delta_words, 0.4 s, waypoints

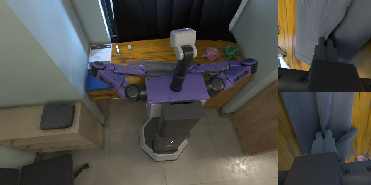R 354 1150 824, -4 81 59, -7 -59 80, 4. L -33 1151 845, -5 74 67, 6 67 -74, 4. Base. Camera 1179, -4 88 47, 100 4 0

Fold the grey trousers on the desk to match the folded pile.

R up 1 away 2 tipnear 1 open 20 L left 1 up 1 away 2 tipnear 1 open 20 B500500500
